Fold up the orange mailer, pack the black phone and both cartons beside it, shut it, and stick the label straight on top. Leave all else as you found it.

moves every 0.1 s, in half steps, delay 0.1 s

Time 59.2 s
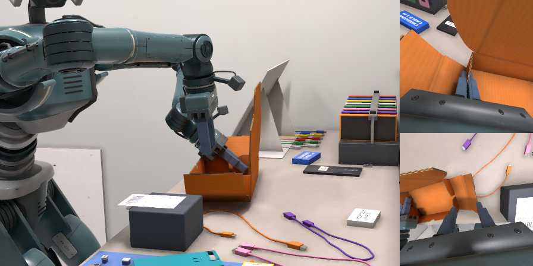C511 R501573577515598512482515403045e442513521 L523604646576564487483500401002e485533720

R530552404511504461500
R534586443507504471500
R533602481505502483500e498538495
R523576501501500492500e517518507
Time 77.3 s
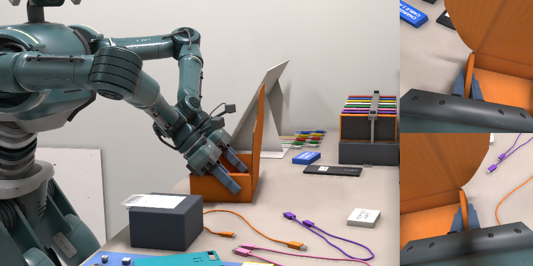C511 R516602596568573490485501401009e460528537 L523604647567573489484500401010e486524716

R503528499 L499532502500500504505
hold
hold
hold
hold
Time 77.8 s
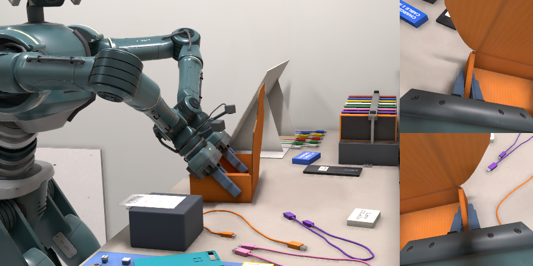C511 R517603596568573490485501401009e460529537 L523605647567573489484499401010e486525717

R503528499499500504509 L500534500501500503509
R503532499 L500536500
R503534499 L500536500
R504534500 L502536501
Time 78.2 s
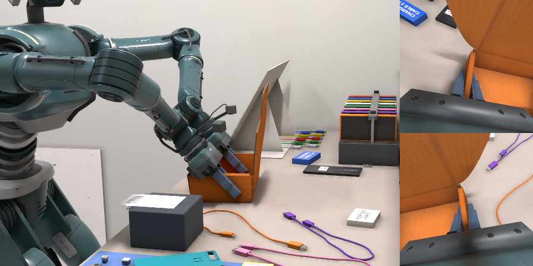C511 R516604596566574491485501401010e460529537 L523605647566574489484500401011e486525717

R505534498
R505532498
hold
hold
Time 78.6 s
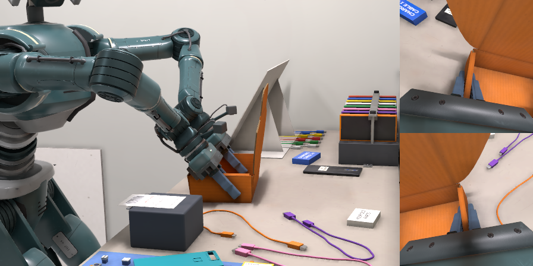C511 R516604596565575491485501401010e460529537 L523605647565575489484499401011e486525716

hold
R505530498
hold
hold
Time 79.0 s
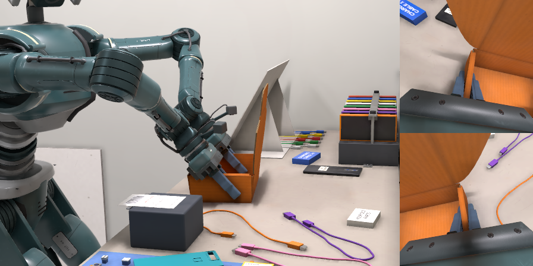C511 R516604596565575491485501401010e460529538 L523605647565575489484499401011e486525716

hold
hold
hold
hold
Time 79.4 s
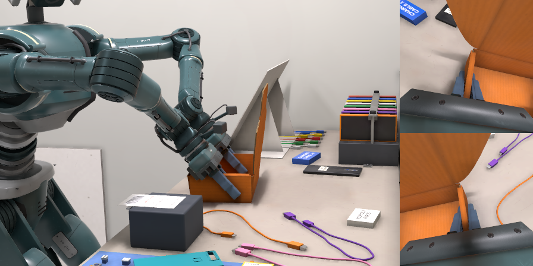C511 R516604596565575491485501401010e460529538 L523606647565575489484499401011e486525716

hold
R505532498499498497510 L502536501501500496510
R505536498 L502538501501500496509
R505540498498500495500 L502542501
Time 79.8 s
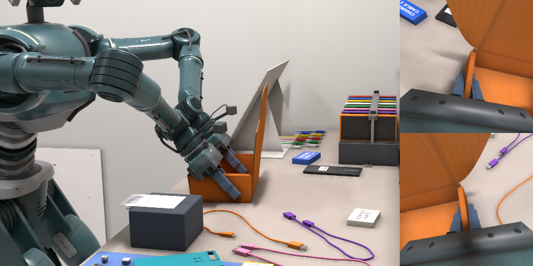C511 R516605596565576491485501401016e460529538 L523606647565575489484500401011e486525716

R506540496 L502544501
hold
hold
R506540496
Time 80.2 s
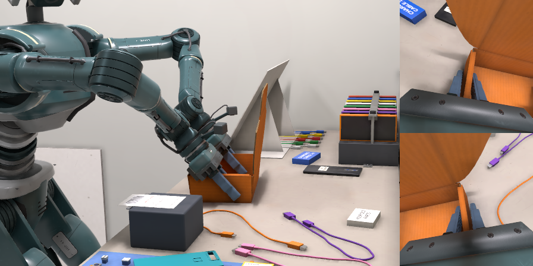C511 R516605596565576492485502401020e460529537 L523606646564576489483499401020e486525716

hold
hold
hold
hold
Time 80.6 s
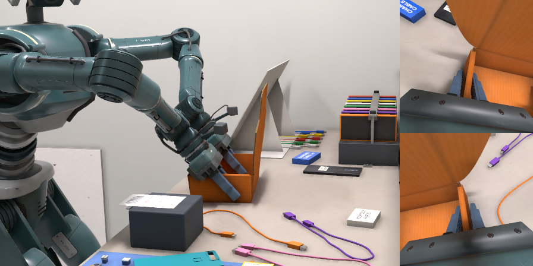C511 R516605596564576492485502401020e460529537 L523606646564576488483499401020e486525717

hold
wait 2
L505538504
L505528504
L506518507e502508494
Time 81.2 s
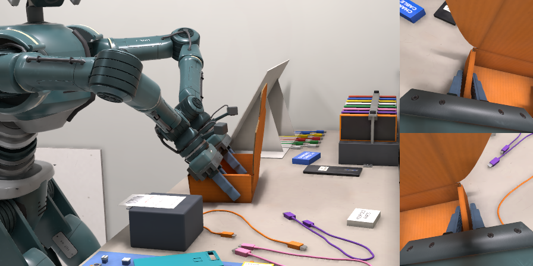C511 R516605596564576492485502401020e460529537 L523606646564576488483499401020e486525717

L505508509501498492500
L505498509
L505498515
L507502516
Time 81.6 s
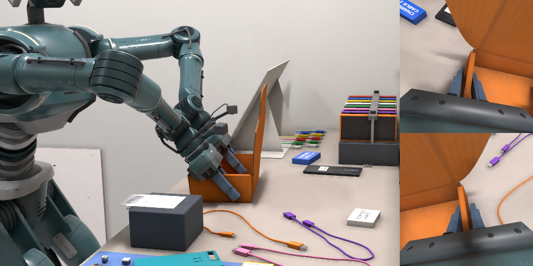C511 R516605596564577492486502401020e460529537 L523605647564576489484499401020e486523717

L508508512
L508514512
L507524509
R507540494 L507534509
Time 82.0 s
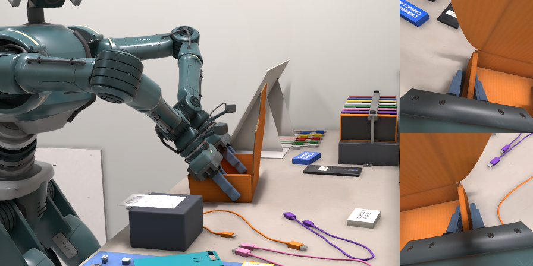C511 R516605596564576492486502401020e460529537 L523605648566574488483499401021e485524718

L507544509
R507542494 L507552509
L506550511
hold
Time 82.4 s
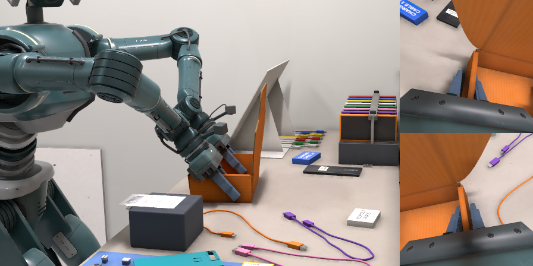C511 R516605596565576492486502401020e460529537 L523606648566574487483498402020e485525718

hold
hold
hold
L511532511
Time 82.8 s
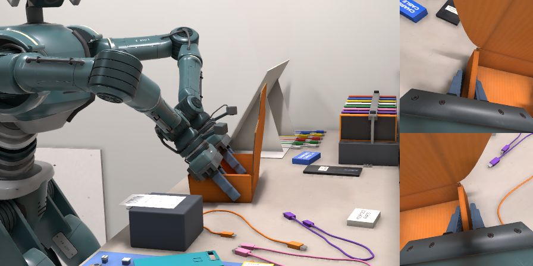C511 R516605596564576492486502401020e460529537 L522606648564576487483498402020e485524718

L511518511
L511504509
R507542494 L511494509
L511488511
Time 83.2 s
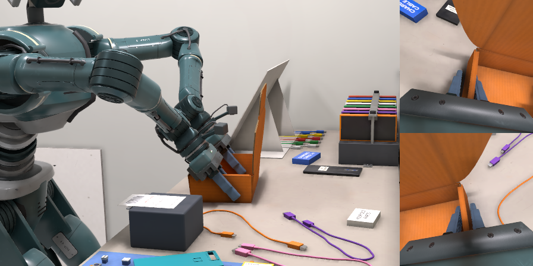C511 R516605596564577492486502401020e460529537 L522606648563577488483498401021e485524718

L510486513
L511488511
L509490510501498496477
L509492506
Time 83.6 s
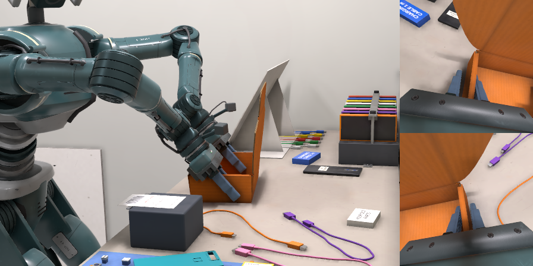C511 R516605596564577492486502401020e460529537 L522603648565575489483500401022e485523719

L509494504
L509498504
L509498499
hold
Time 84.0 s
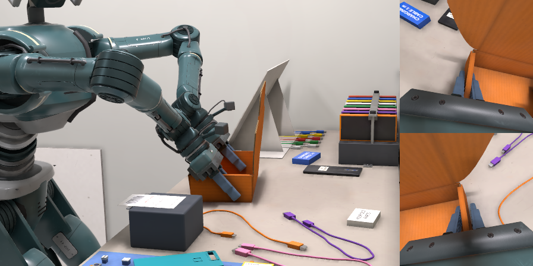C511 R516605597564577493486502401020e460529537 L522603648566574490484501401010e486523717

hold
L507498499
hold
L508498497
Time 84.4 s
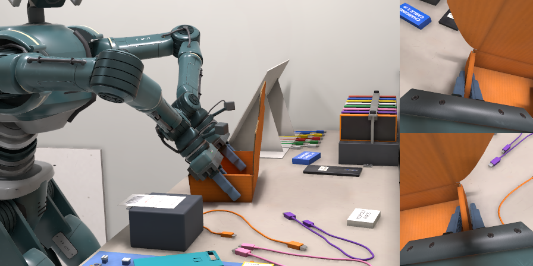C511 R516605597564577492486502401020e460529537 L522603648566574491485502401009e486522716

hold
hold
L508510497
L505520498
L505528498
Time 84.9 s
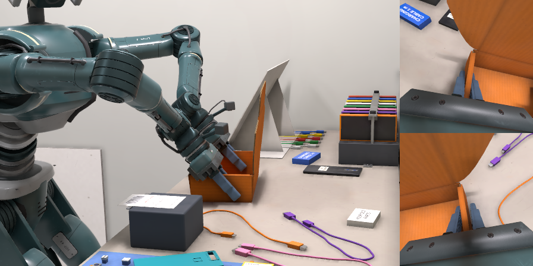C511 R516605597564577492486502401020e460529537 L523603648566574491485502401009e486523716

L503532497
L503542497e505518487
L503550497e505524487
L503552497
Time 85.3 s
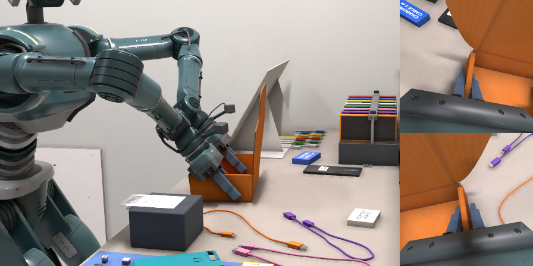C511 R516605597564576492486501401020e461529538 L523605648567574490484501401009e486524716

hold
hold
hold
hold
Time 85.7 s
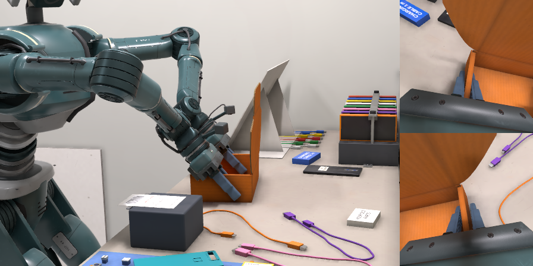C511 R516605597564576492486501401020e461529538 L523605648567574490484501401009e486524716

hold
R504526491 L503536497
R504510491 L503524497
R505496493 L503512497
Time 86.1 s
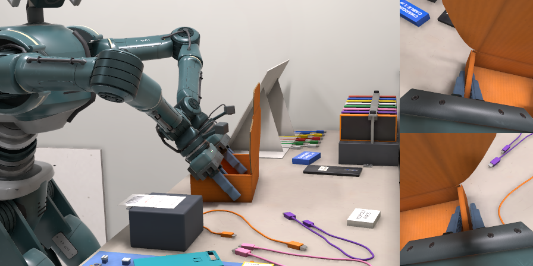C511 R516605597564577492485501401020e460529538 L523605648567574490484501401009e486524716

R502482494 L501502496
R493482495499504493500 L497500497499504502500
R480490501500506496500 L491500496499508502500
R462500504500512496500e506498507 L481502499500514500500
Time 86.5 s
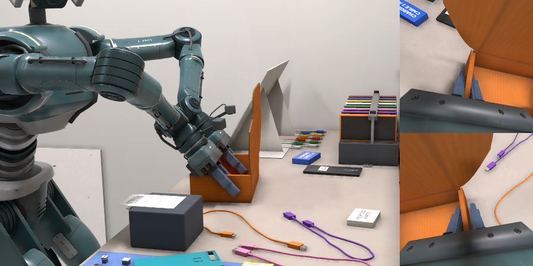C511 R515602596565575489483500401020e460528537 L522605647566574488483500402009e486524717

R447502504501516498500e506506511 L475502497500516500500
R440502504501518498500e508512512 L471502497500518500500
R442502505500518500500e509514515 L472502495500518500500
R455500505500514500500 L477502497500514500500
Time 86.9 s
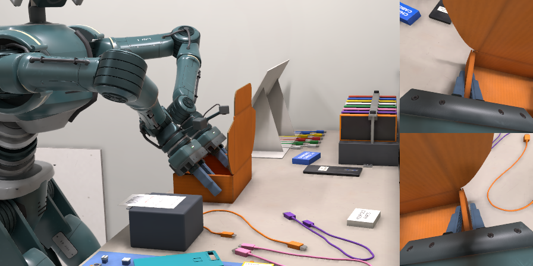C511 R504602596565574482472501404020e461529539 L517605647564574481471500404009e485523720

R466502504500510500500 L484502498500510500500e495514513
hold
R494502500
R500502500
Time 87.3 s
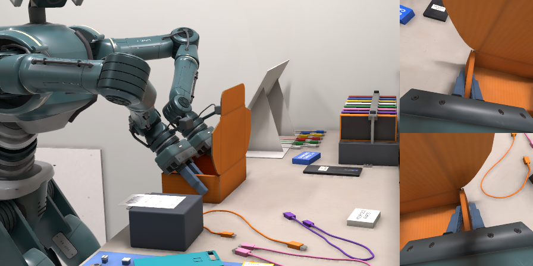C511 R498602597563574478466501406020e462530541 L514605646563574477465500406009e484524722

hold
L500502500
hold
hold
R499504502 L500504500
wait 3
R487464506 L500502500500500500513
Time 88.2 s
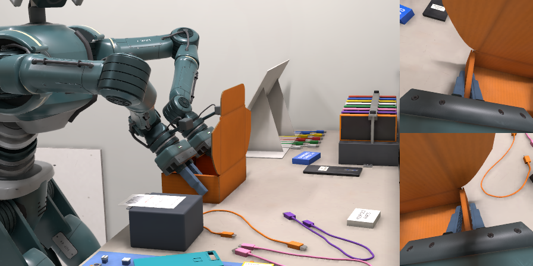C511 R498602597563574478466501406020e462531541 L514605646563574477465500406009e484524722

R470426510 L497496501
R457404506505500509500 L484466507
R448406496511500520515 L471430514500500500538
R432422475521498534500 L460406525501500507500
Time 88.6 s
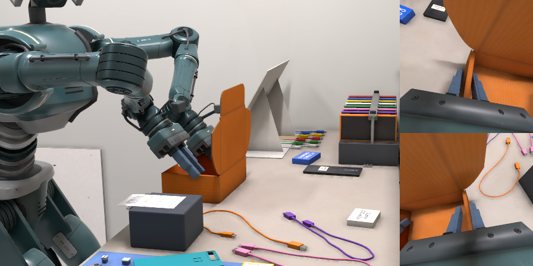C511 R493590599562576479467501406020e461524539 L513603647563574477465500406022e483523724

R417442454529498546500 L454408540505500515500
R408458439534496555500 L452426565510500528500
R406466439535496557500 L450448588515500538500
R415472444534496555500 L449462600516500545500e421474585
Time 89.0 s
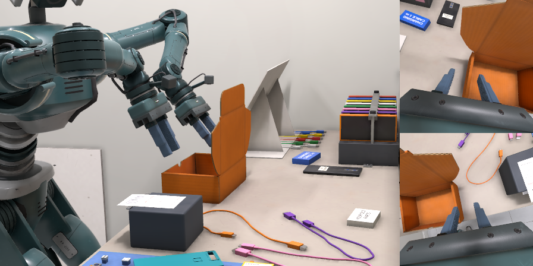C511 R477576590537593496467509406035e442517520 L504585655555581480465500406058e474509735

R431476453531496547500 L450470603518500546500e426498578
R459486473520498530500 L456476594516500545500
R485496490 L464480578514500540500
L479488547507500525500
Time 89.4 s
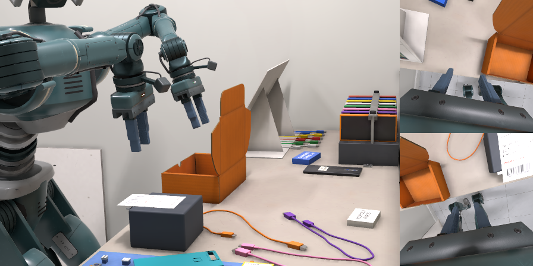C511 R463571581508598516466518408035e421520508 L494578675527596490465500406060e459506751

hold
L499500504501500503500
hold
hold
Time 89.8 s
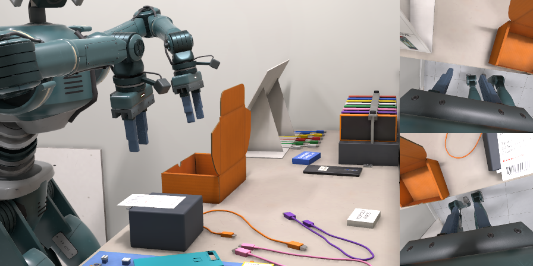C511 R463571581507598517466518408035e421520508 L492576681517598493465499406060e456507754

hold
hold
hold
R500498500
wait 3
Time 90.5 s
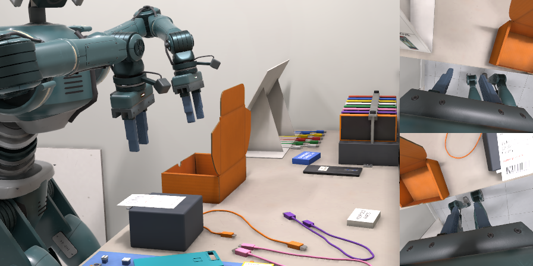C511 R463571581507598517466518408035e421520508 L492576682516598493465500406060e456507754

B503498500
B514493500
B525487500
B530484500
R503502497 B523488500
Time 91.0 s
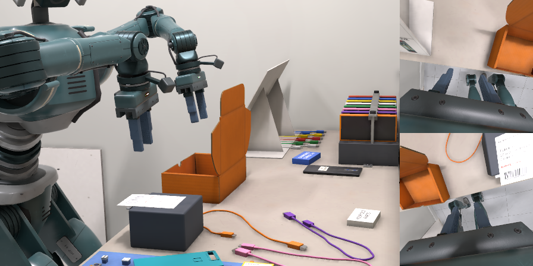C511 R467571578507598516466518408035e425520504 L496576679517598493465499406060e460507751

hold
hold
hold
hold
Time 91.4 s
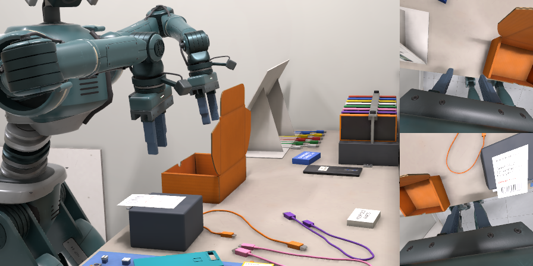C511 R473571574506598517466518408035e431520500 L502576674516598493465500406060e466507747

hold
hold
hold
L547500502500500496500
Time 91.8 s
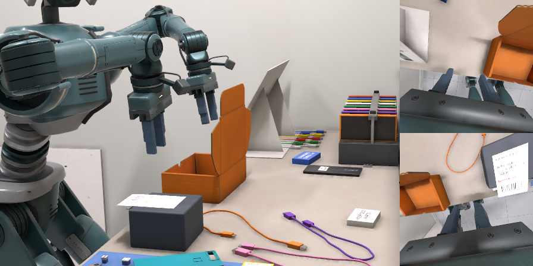C511 R473571574507598517466518408035e430520500 L501576675516598493465500406060e465507747

L595498504497500492500
L625500501496500490500e533496472
L630500494496500488500e541492463
L632502482497500486500e552496450
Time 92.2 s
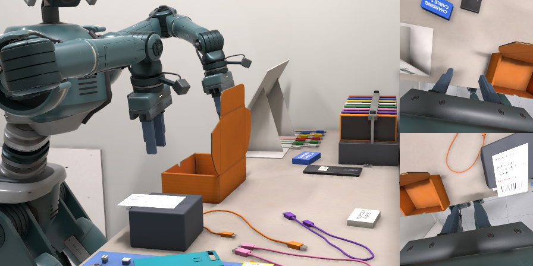C511 R473571574507598517465518408035e430520500 L517576675521598492465499406060e470507744

L633506469495500485527e558504441
L632516462494500487500e561514434
L627524458494500487500e559518429
L623536457496500488500
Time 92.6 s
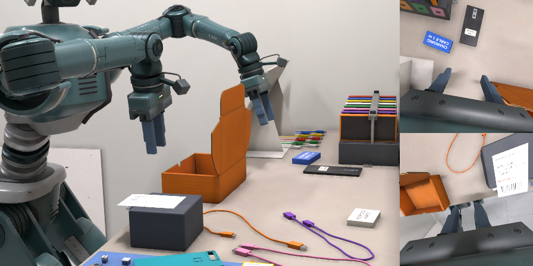C511 R473571574507598517465518408035e430520500 L544578670529595489465500406073e481508732

L619544457497500490500
L607548459499500493500
L590542465
L554524479499500497500
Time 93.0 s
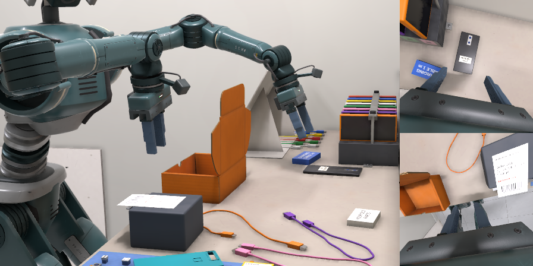C511 R473571574507598517466518408035e430520500 L568587661534593487465500406087e493516714

L521508491
hold
hold
hold
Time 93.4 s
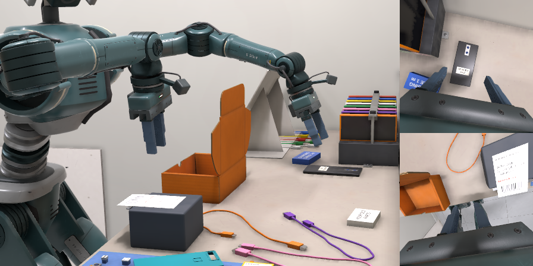C511 R473571574507598517466518408035e430520500 L575590658535593487465500406087e496520707

hold
hold
L502498501
hold
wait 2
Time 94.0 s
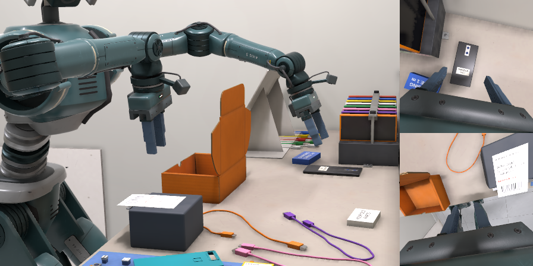C511 R473571574507598517466518408035e430520500 L575589658535593487465500406087e496520708

L512522498
L524546499
L527560498
L523558496
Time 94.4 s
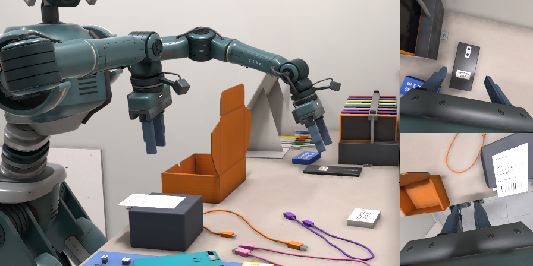C511 R473571574507598517465518408035e430520500 L578595658535593487465500406087e497524705

L517554496
L512550498500502500500
L509540499
L507528499
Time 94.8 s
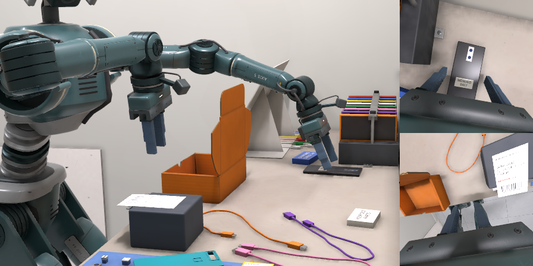C511 R473571574507598517466518408035e430520500 L581606658534593487464500407087e498532699

L503514497
hold
hold
L499500502500500500460
L499500502500500500460
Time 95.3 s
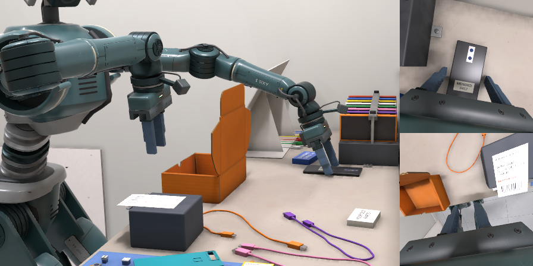C511 R473571574507598517466518408035e430520500 L582609657535593487464500407087e499535696

L500500500500500500460
L500500500500500500460
L500500500500500500490
L500500500500500500490
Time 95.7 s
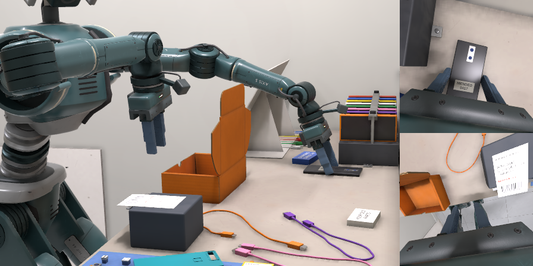C511 R473571574507598517466518408035e430520500 L582609657535593487464500407070e499535697

L500500500500500500490
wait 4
L504508500500500500509
L505514498
L503516497
hold
hold
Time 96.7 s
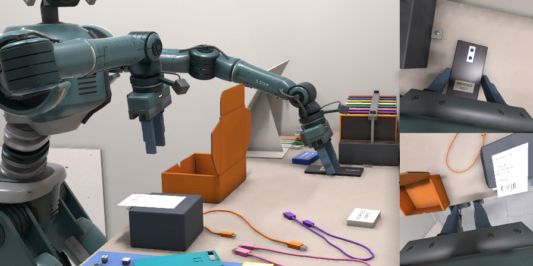C511 R473571574507598517466518408035e430520500 L583609657535593487464501407071e499536695

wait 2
L498508499497500501490
L497498501
L490462503
L481422505
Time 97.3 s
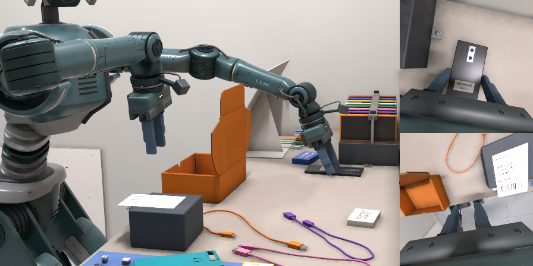C511 R473571574506598517465518408035e430520500 L583609657535593487464500407071e499536696

L462392513e485412565
L441392519
L417406529502500501500
L408424530
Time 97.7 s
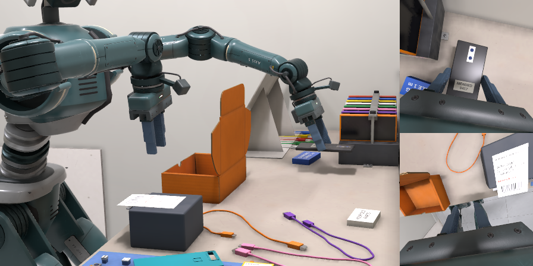C511 R473571574506598517465518408035e430520500 L575591660535592486464500407070e496521708

L435456521
hold
L497500501
hold
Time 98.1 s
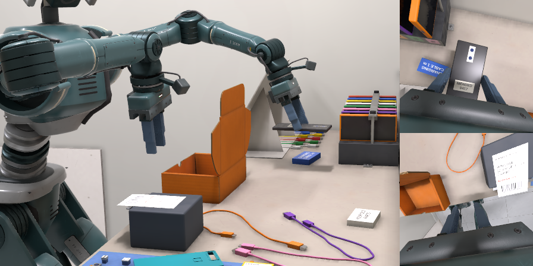C511 R473571574507598517466518408035e430520500 L563580664535593487464500407070e489512720

L492498503
L457498515
L419498530
L394498539
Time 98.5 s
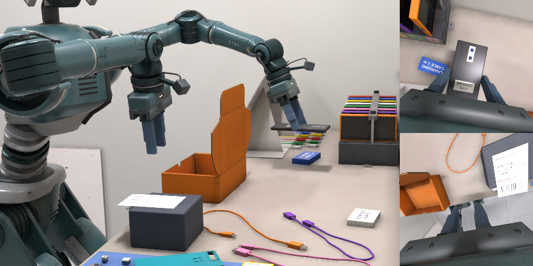C511 R473571574506598517465518408035e430520500 L560581665535593487464500407070e488511723

L384498542e436490580
L381498543e431496576
L380498540499492502500e428508572
L380500536501464503500e442524559
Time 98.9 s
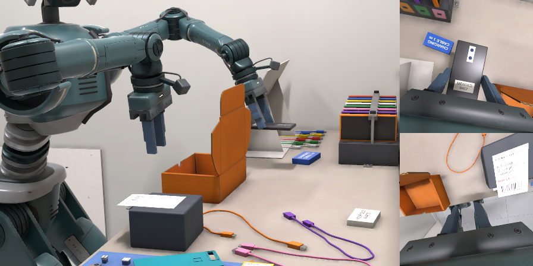C511 R473571574506598517466518408035e430520500 L537580673536592487464500407070e475509740

L384500526501434503500e468520532
L401500495499420502500e513498488
L419502461499416502500e560476442
L438502434501414503500e593464397
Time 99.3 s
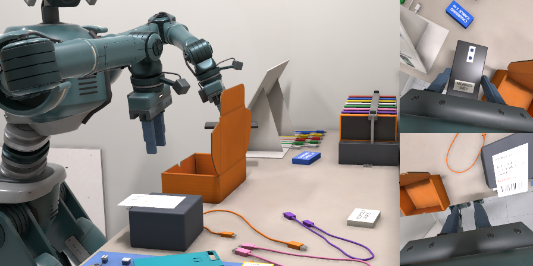C511 R473571574507598517466518408035e430520500 L514580678538593500502499400070e468512746

L455502413502410501500e604464359
L468504399500406500500e595474340
L470504387498402499500e576490337
L471504380498408499500e555502341
